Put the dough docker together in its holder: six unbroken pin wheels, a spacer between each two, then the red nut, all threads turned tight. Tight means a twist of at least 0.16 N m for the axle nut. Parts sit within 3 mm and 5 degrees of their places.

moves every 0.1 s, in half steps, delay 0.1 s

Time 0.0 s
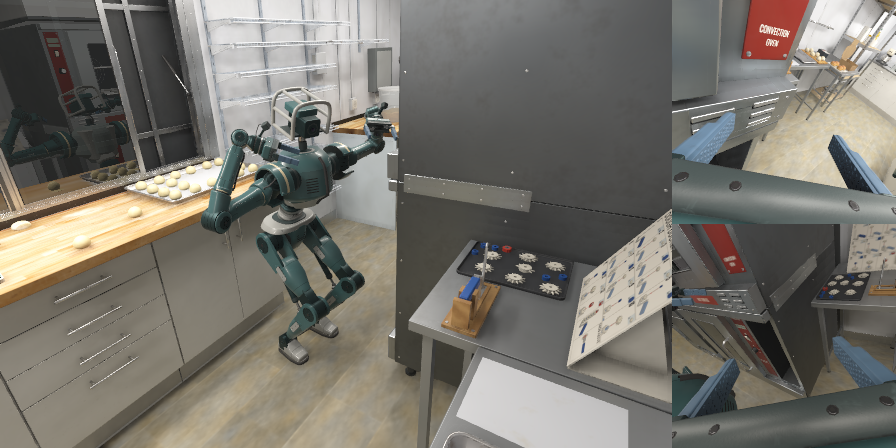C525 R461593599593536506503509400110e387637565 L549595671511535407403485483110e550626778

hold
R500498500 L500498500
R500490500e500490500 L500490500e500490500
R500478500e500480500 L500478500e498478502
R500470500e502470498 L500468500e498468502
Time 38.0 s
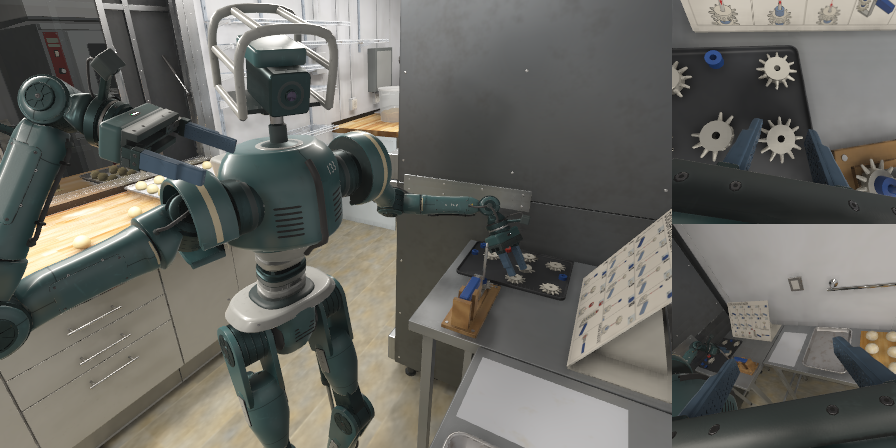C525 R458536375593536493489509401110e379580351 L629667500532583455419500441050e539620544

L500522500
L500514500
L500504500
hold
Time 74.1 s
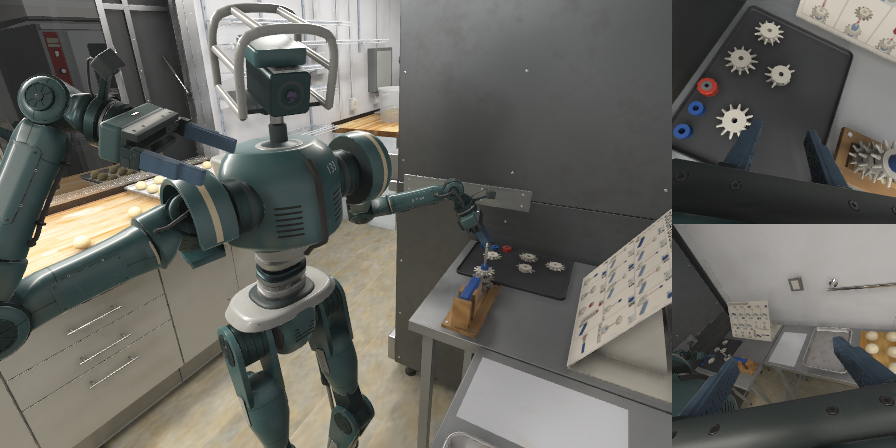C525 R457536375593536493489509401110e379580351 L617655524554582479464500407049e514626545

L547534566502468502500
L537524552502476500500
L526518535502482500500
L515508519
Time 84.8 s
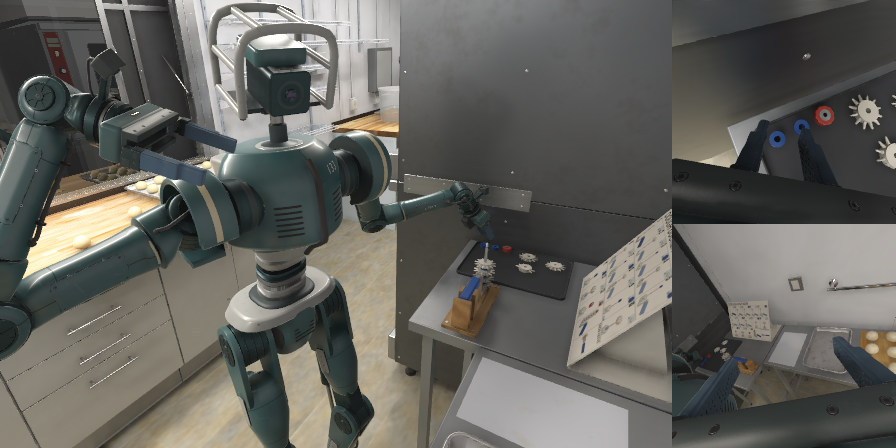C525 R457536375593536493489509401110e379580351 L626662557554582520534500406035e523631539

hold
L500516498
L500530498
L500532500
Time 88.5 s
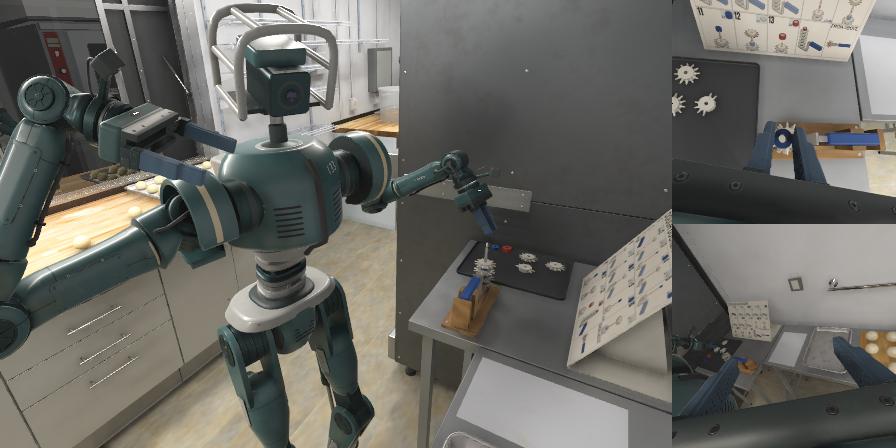C525 R457536375593536493489509401110e379580351 L601627490539582458427500432021e525619550

L496510487
L499512496500502500500
L500510500
hold
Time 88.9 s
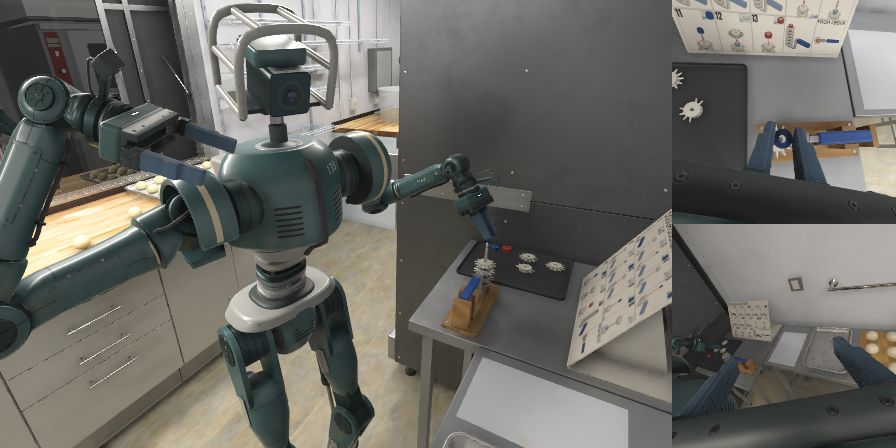C525 R457536375593536493489509401110e379580351 L600629488538582457424500435021e525619549

hold
hold
L500502500
L500506500
L500510500
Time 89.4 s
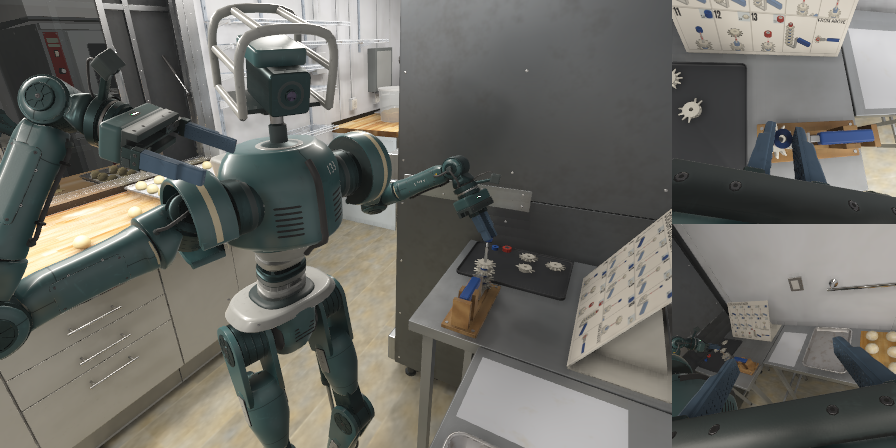C525 R457536375593536493489509401110e379580351 L600630488538582457424500435021e525619549

L500512500
L500512500
L500512500
L500512500
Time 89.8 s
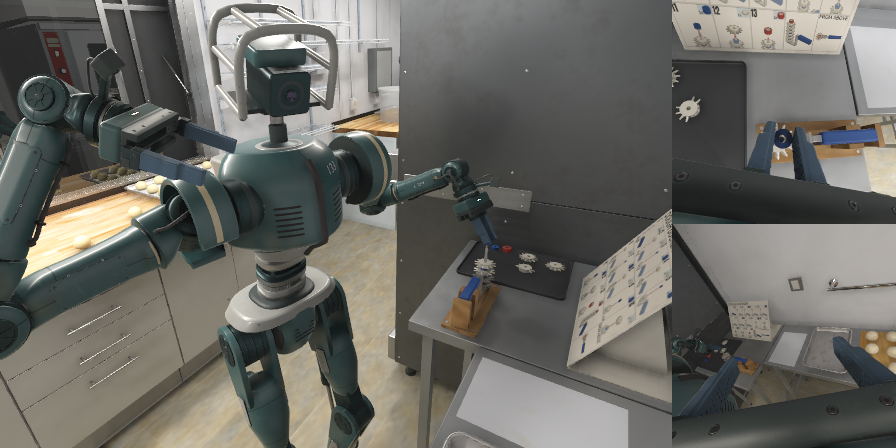C525 R457536375593536493489509401110e379580351 L600632488538582457424500435021e523620549

L500512500
L500510500
L500510500
L500508500
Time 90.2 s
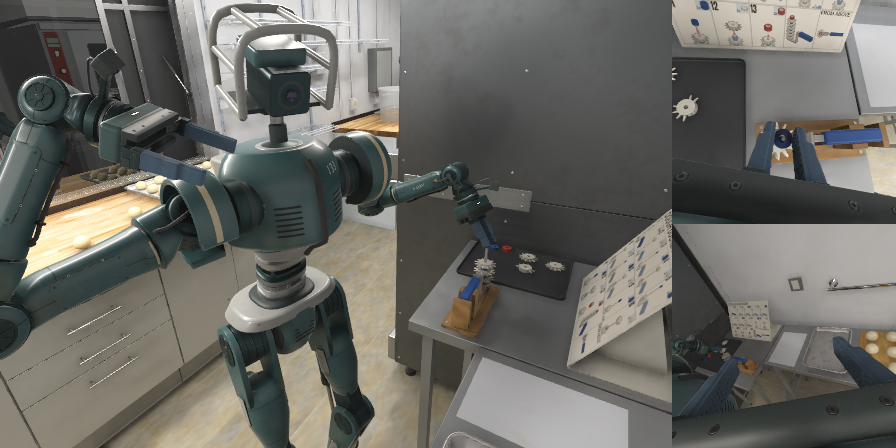C525 R457536375593536493489509401110e379580351 L600634488538582457424500435021e522621549

hold
hold
hold
L500518500
L500536500
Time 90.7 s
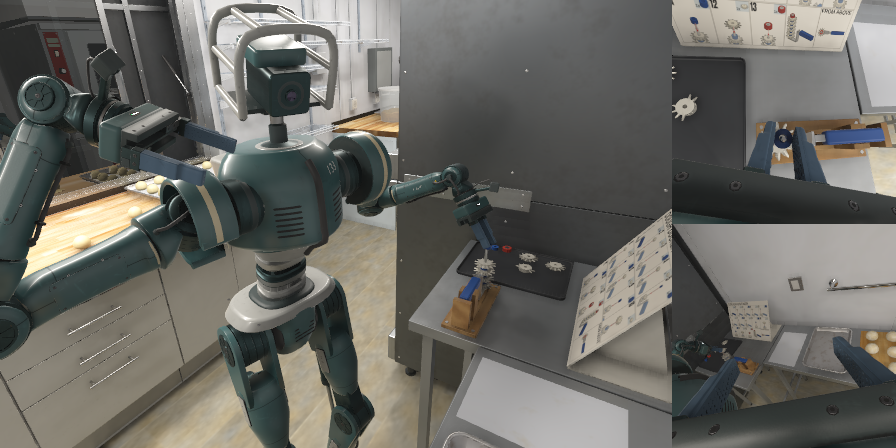C525 R457536375593536493489509401110e379580351 L600635488538582457424500435021e522621549

L500542500
L500540500
L500532502
L500520500
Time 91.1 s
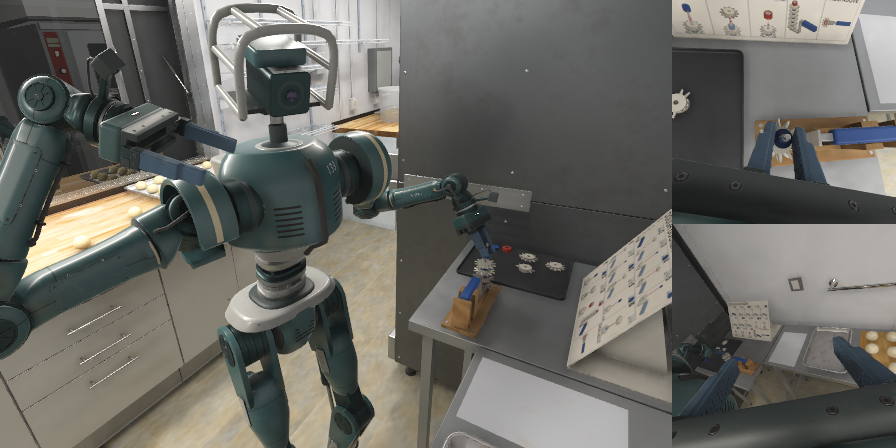C525 R457536375593536493489509401110e379580351 L600644488538582457424500435021e518623547

L500510500
hold
hold
L500500500
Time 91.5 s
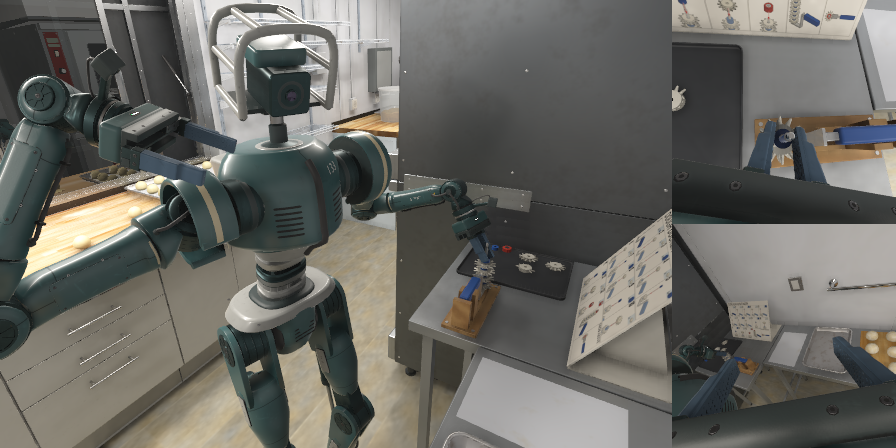C525 R457536375593536493489509401110e379580351 L600646488538582457424500435021e517623547

L500500500500500500513
hold
hold
hold
L500496502500500500516
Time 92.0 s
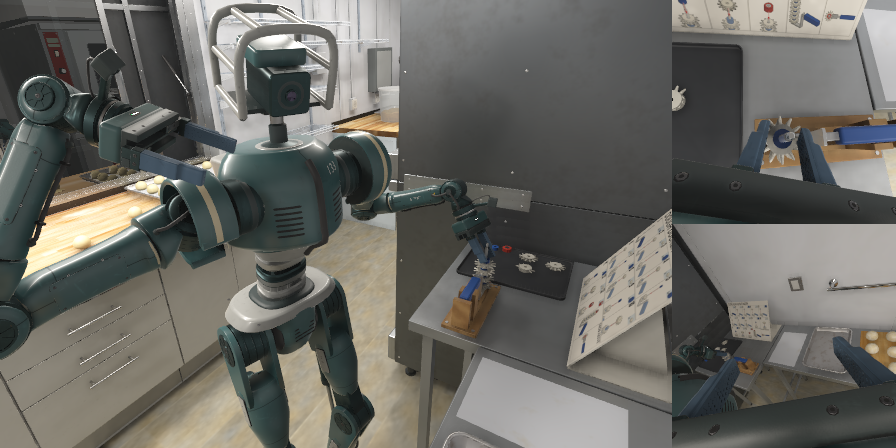C525 R457536375593536493489509401110e379580351 L600646488538582457424500435034e517623547

L492478511
L484458521500498500500
L482448539500494500500
L492452555500490500500
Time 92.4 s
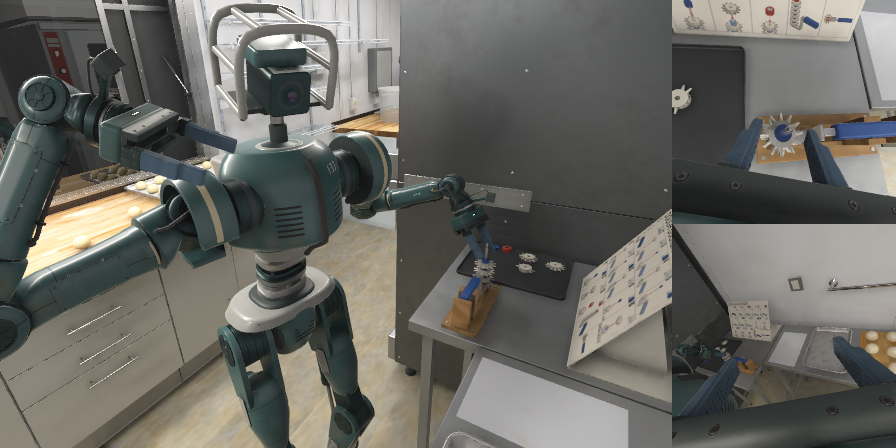C525 R458536375593536493489509401110e379580351 L598642490538582457424500434050e516622548

L515480562498480500500
L540512560498468500500
L565530557500464500500
L579538556500466500500
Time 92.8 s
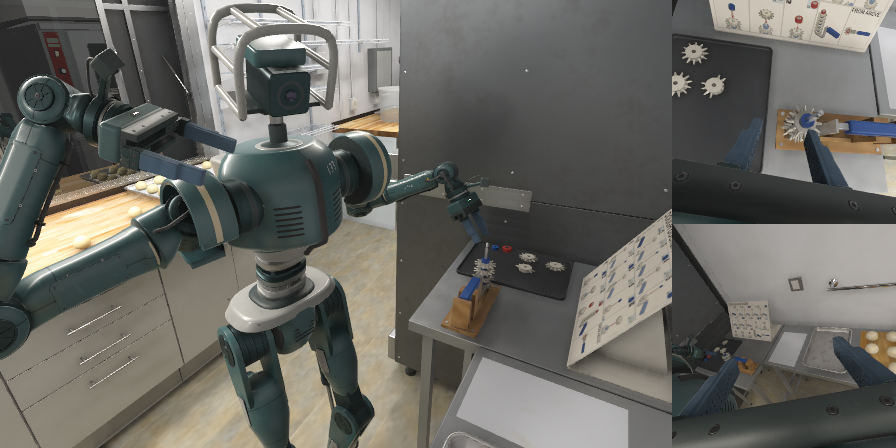C525 R457536375593536493489509401110e379580351 L601637503544581462435500424050e513621549

L588540551500468500500
L591542548500468498500
L593542546500466498500
L593542546500464498500
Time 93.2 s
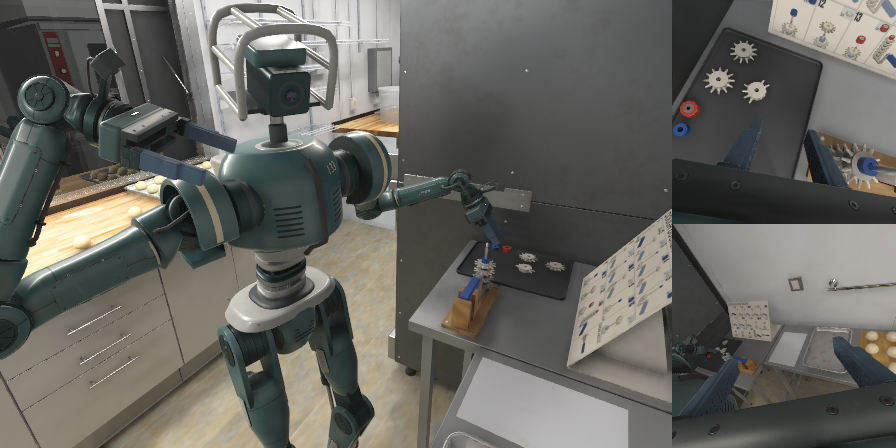C525 R457536375593536493489509401110e379580351 L619645514552581474455500411050e521623547

L593542546500462498500
L591542546500462498500
L589540545500464498500
L584538542500466498500
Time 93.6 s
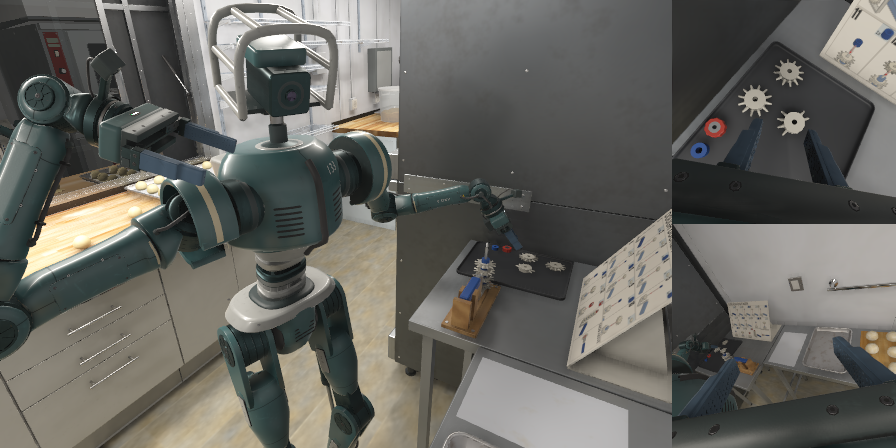C525 R457536375593536493489509401110e379580351 L639655524558581489481500402050e534624542

L567530535500472498500
L548520525500480498500
L524508513
L507502503
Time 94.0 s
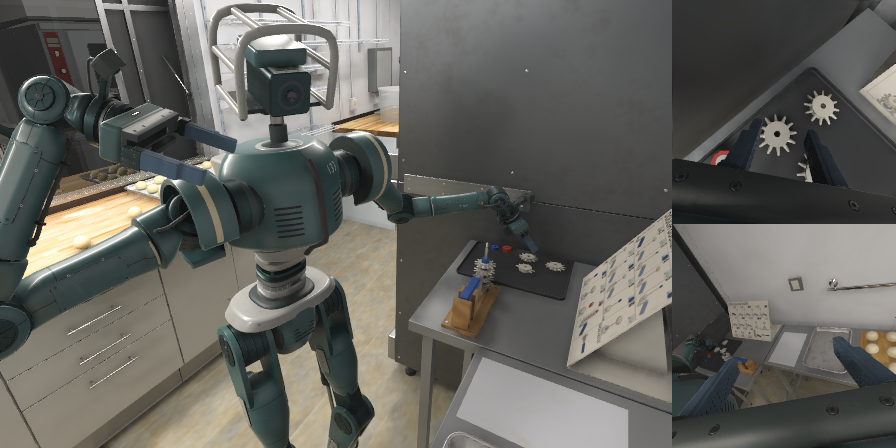C525 R458536375593536493489509401110e379580351 L653661531559581501501500400050e546623537

L500500500500500500500
hold
L500502498
L500516500
L500530500e498512487
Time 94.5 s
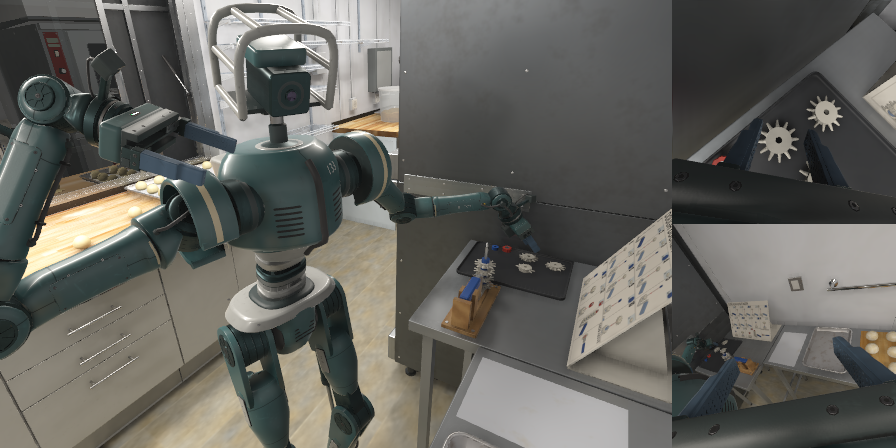C525 R457536375593536493489509401110e379580351 L654663532559580501502500400050e547623536

L500532502
L500526500
L500522500
L500520500
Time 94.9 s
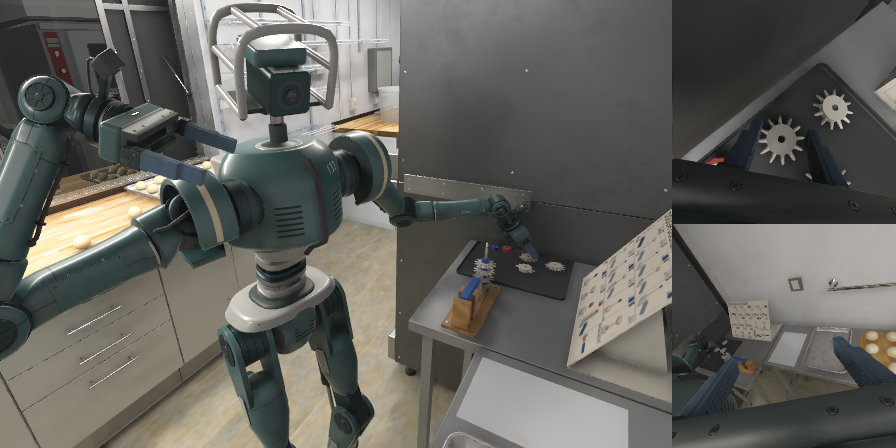C525 R457536375593536493489509401110e379580351 L654668532559580501502500400050e546625535

L500514500
hold
hold
L500500500500500500460
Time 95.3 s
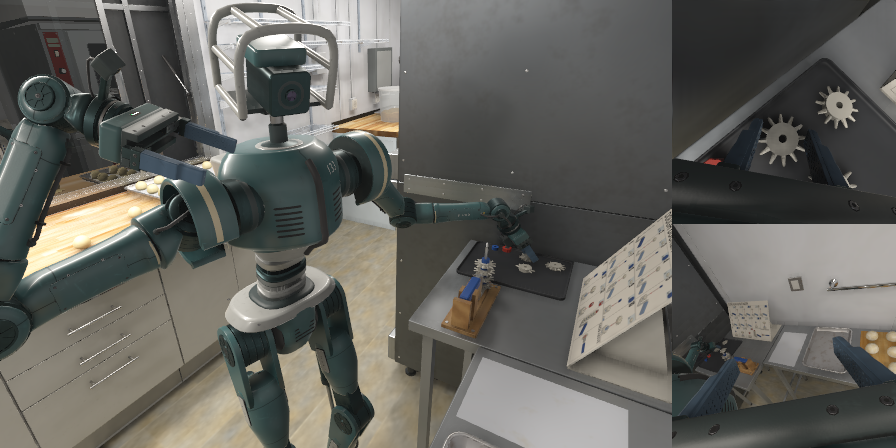C525 R457536375593536493489509401110e379580351 L654671532559580501502500400050e546626534

L500500500500500500460
L500500500500500500460
L500500500500500500464
hold
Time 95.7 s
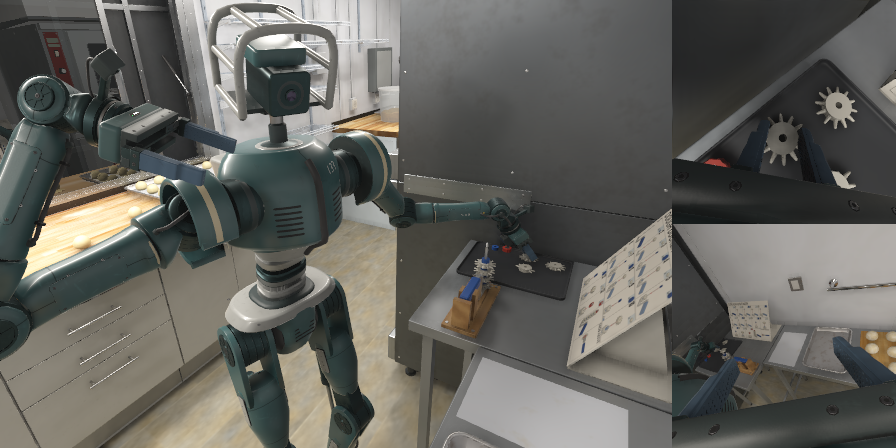C525 R457536375593536493489509401110e379580351 L654670532560580501502500400034e546626534

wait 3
L498480500
L493456497500502500500
L479436482500510500500
L462432466500520500500
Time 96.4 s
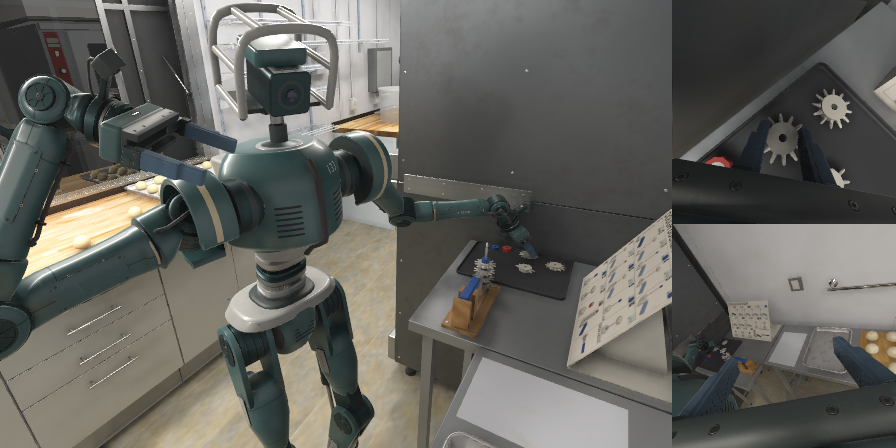C525 R458536375593536493489509401110e379580351 L653666531560580501501500400034e546625535

L446434453500528500500
L437440447500532500500
L433444445500534500500e462500519
L433444443500534500500
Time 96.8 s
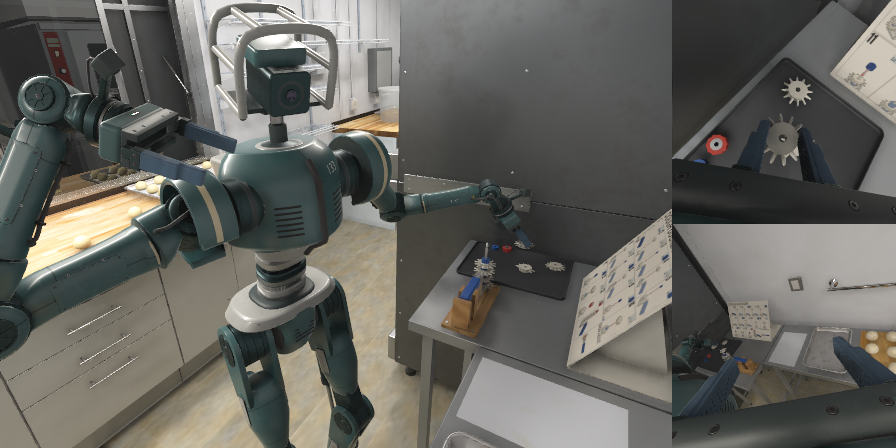C525 R457536375593536493489509401110e379580351 L643652523559580490484500401034e538623541

L433444443500534502500
L433444445500534502500
L431446444500534500500
L431446444500534500500
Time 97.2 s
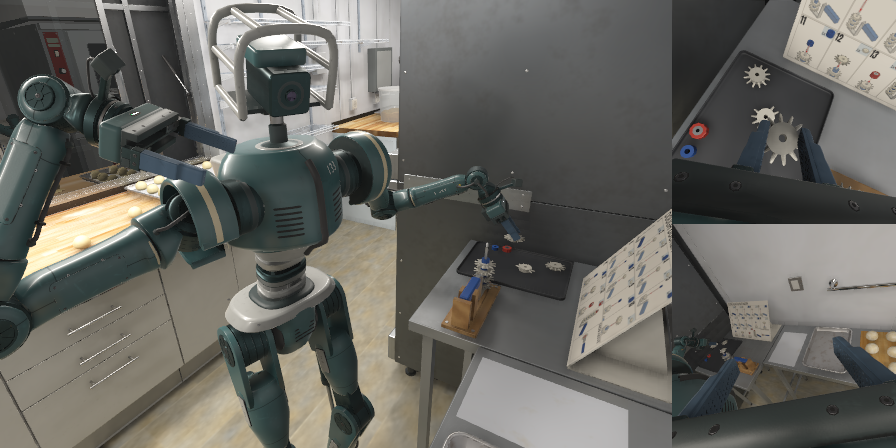C525 R457536375593536493489509401110e379580351 L629640511555580477460500408034e532622545

L431448442500534500500
L430452442500534502500
L428464442500534502500
L430478442498532500500
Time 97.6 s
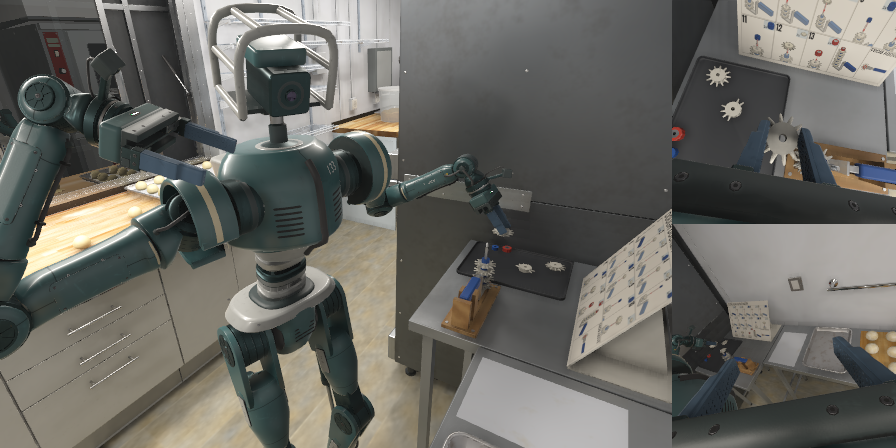C525 R457536375593536493489509401110e379580351 L612628497546581463437501422034e528620548

L442494452498524500500
L459502468500518500500
L477506481
L489510492500504502500
